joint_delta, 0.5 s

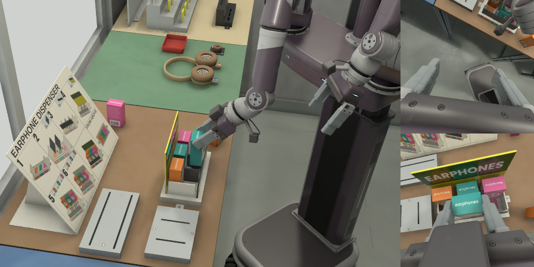R joints -35 45 29 85 103 -44 -30, 500 -62 991, 49 -49 -72, -71 -70 0, 51. L joints 19 -8 15 144 60 22 77, 328 205 1163, 38 -21 -90, -48 -88 0, 94. Torso joints 850. Base. Camera 1243 855 1958, -49 -60 -63, -80 60 5

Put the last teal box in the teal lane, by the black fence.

R508559503455483504518498 B500500500
